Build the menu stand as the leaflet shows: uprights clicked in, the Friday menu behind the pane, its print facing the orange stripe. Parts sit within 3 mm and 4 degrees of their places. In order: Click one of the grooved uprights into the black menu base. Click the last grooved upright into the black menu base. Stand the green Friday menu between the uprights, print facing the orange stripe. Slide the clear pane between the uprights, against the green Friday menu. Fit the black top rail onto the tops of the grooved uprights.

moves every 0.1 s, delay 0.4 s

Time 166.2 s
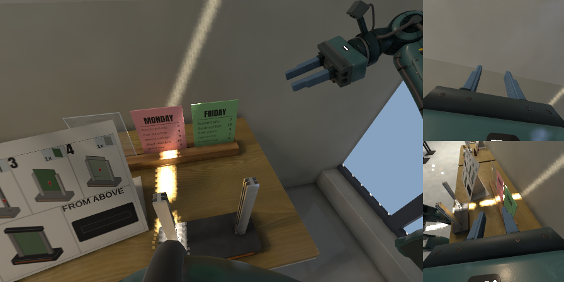C543 R544550356412547500491485598036e609564295 L370506318481465592598500520050e371532194 E489543

R469506517501500482500e472467516
R471507513502504482500
R471509509502505482500
R472510506502506482500
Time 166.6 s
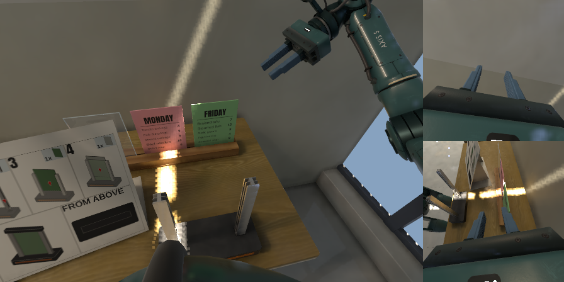C543 R532549368426565486472489595036e589552313 L370506318481465592598500520050e371532194 E489543

R472513505503507483500
R474516505503506485500
R481519503501504490500
R488518502500502495500
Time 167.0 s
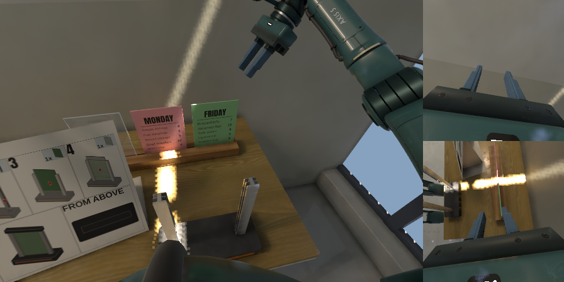C543 R521552374443581488471495596036e577540319 L370506318481465592598500520050e371532194 E489543

R495512501500501498500
hold
hold
hold
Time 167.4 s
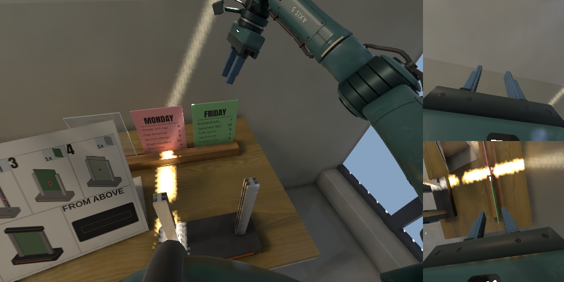C543 R509559376464593494479498598036e567538321 L370507318481465592598500520050e371532194 E489543

hold
R495511499
R491522498501500500500
R489530498
R489530499
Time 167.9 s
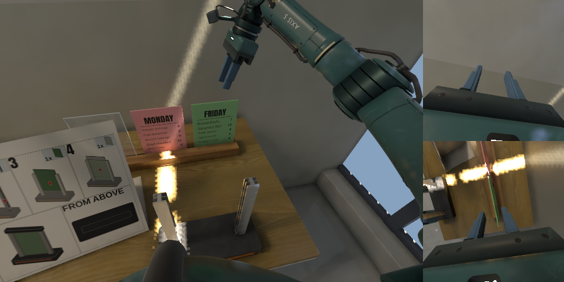C543 R508562376466594495480498598036e566539321 L370506318482465592598500520050e371532194 E489543

R491527499
R494522499
R496518500
R497515500500501500500
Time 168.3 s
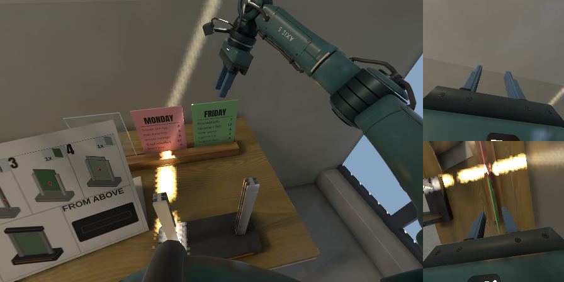C543 R505569376466594495480497598036e566543321 L370506318482465592598500520050e371532194 E489543

R498508500
R500503500
hold
R500500500500500500464
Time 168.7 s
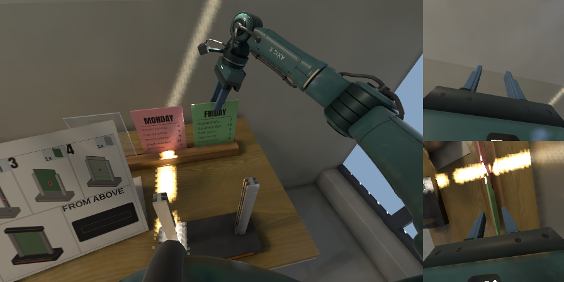C543 R502580375466594495480498598036e566548321 L370506318482465592598500520050e371532194 E489543

hold
hold
hold
hold
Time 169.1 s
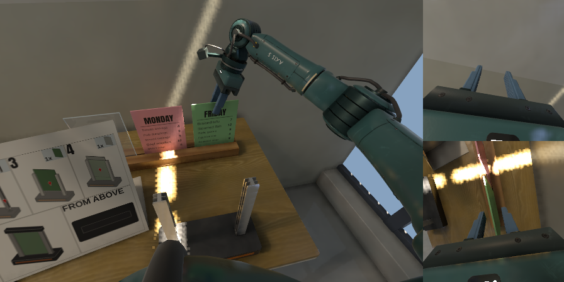C543 R501582375466594496481498598036e566549321 L370506318481465592598500520050e371532194 E489543

hold
hold
hold
hold
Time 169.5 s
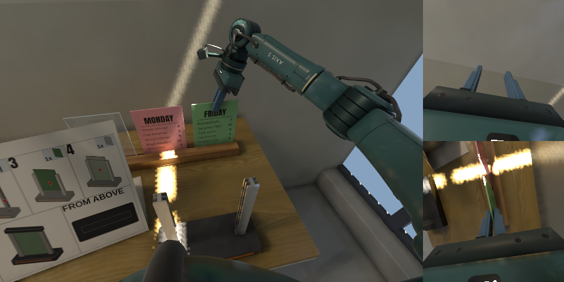C543 R501582375466594496481498598003e566549321 L370506318481465592598500520050e371532194 E489543

hold
hold
hold
E499500
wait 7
R501489500
R501477499
R500467499
R500464496
R502464482501499500500
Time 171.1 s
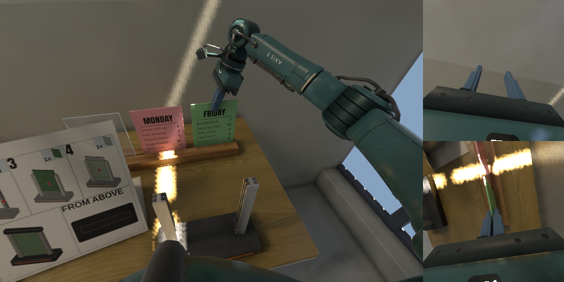C543 R501582375466594496480498598002e565549321 L370506318481465592598500520050e371532193 E489543

R504466467
R504469458501499500500
R502472453e524490494
R499473451500500502500e523490494
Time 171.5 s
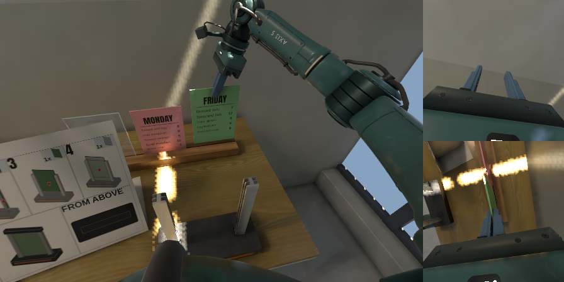C543 R501570375466594496480497598002e565543322 L370506318481465592598500520050e371532193 E489543

R497472452500500503500e521484493
R495471453501500504500e516482494
R494470453501500504500
R493469454501500504500
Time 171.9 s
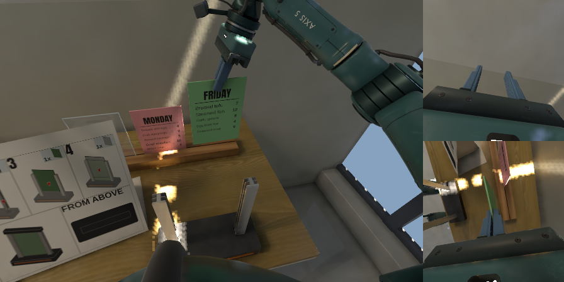C543 R502554355466594498479495598002e574540320 L370506318481465592598500520050e371532193 E489543

R493468455501500503500
R493468455501500502500
R494467455
R496468455499499499500e497465493
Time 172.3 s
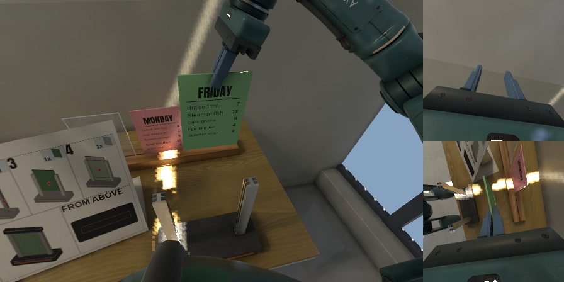C543 R500543338461592500480492598002e581534317 L370506318481465592598500520050e371532193 E489543

R497468455498500497500e494461491
R499469455496500496500e489465492
R500474457494500494500e490465489
R500491469495500495500e497477491
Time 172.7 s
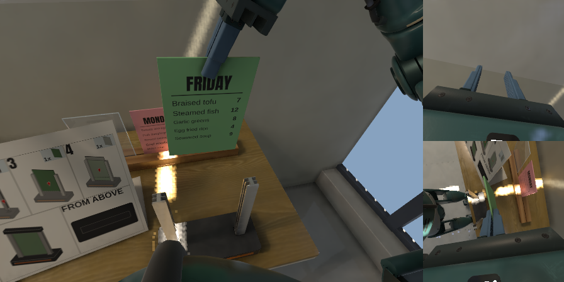C543 R497528316458591501480490598002e580525317 L370506318481465592598500520050e371532193 E489543

R500507482496500497500
R501509493
hold
R500500500
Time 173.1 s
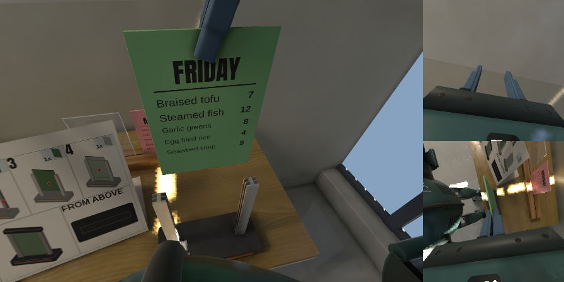C543 R497516298465594496480497598002e577509312 L370506318481465592598500520050e371532193 E489543

hold
hold
R498502501
R496503501
R496504502
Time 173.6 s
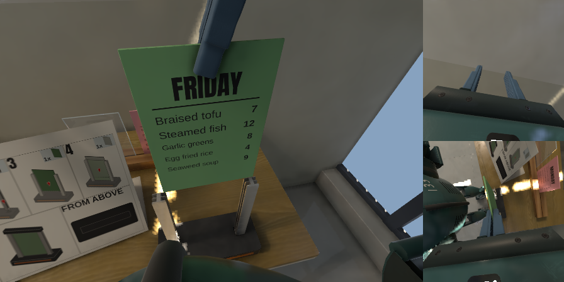C543 R497519294466594493480500598002e577508312 L370506318481465592598500520050e371532193 E489543

R498504501
R499505500
R500506500
R500506500
R500506500
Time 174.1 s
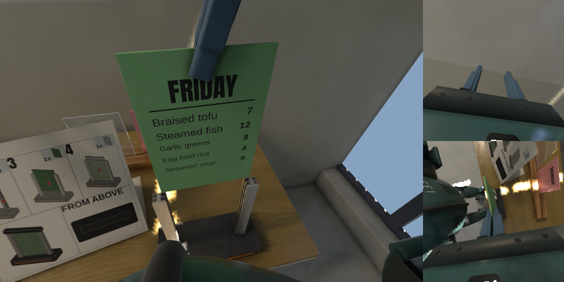C543 R495520295467594493480500598002e576508312 L370506318481465592598500520050e371532193 E489543

R500505500
R500505500
hold
R500501500
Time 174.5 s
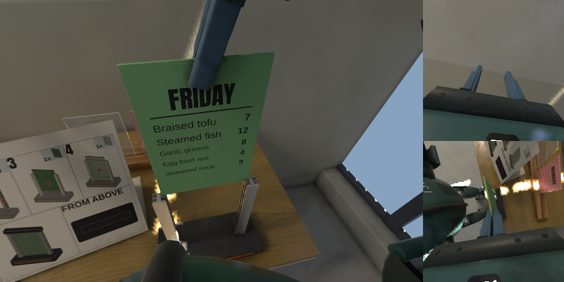C543 R495522295466594493480500598002e577510313 L370506318481465592598500520050e371532193 E489543

hold
hold
R500512500
R500525500
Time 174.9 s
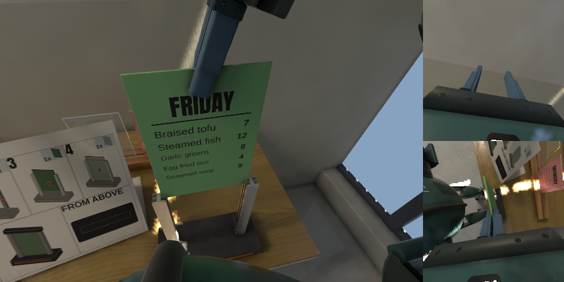C543 R495524295466594493480500598002e577511313 L370506318481465592598500520050e371532193 E489543

R501534500
R501539500500501500500
R501542500
R500542500
R500542500e509521502
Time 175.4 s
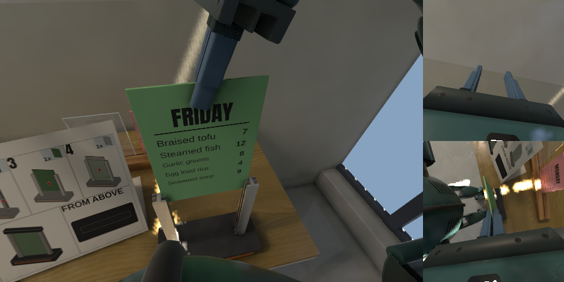C543 R495530295466594493480500598002e578514314 L370506318481465592598500520050e371532193 E489543

R500542500e509520501
R501540500e508521501
R501538500e507519500
R500534499
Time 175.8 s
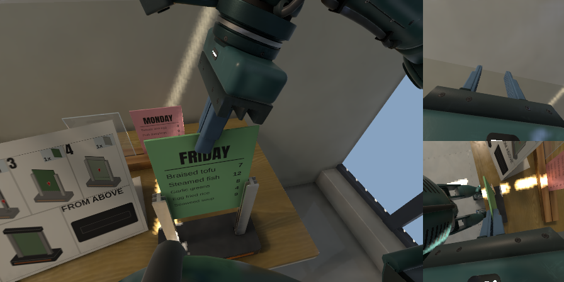C543 R495547295466594493481500598002e582523315 L370506318481465592598500520050e371532193 E489543

R500529499
R500520500
R500513500
R500506500
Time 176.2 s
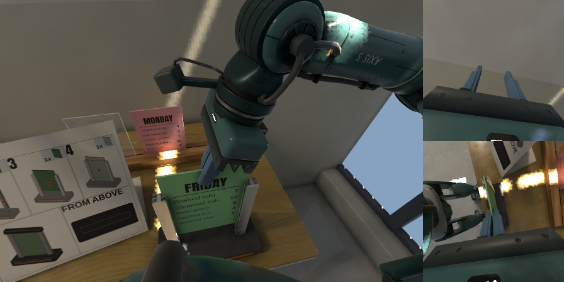C543 R495563295466594493481500598002e585532316 L370506318481465592598500520050e371532193 E489543

hold
hold
R500500500500500501534 L503505509498503501486
R501498500 L506511519495507503500
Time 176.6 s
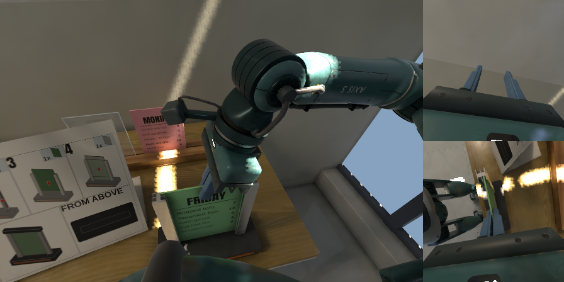C543 R495574295466594493481500598002e586536316 L370506318481465592598500520050e371532193 E489543

R502488501500500500500 L509517528492511504500
R505476502 L511521533491513505500
R513468506502501499500 L513523535491513505500
R523468512504501498500 L515524534490514505500
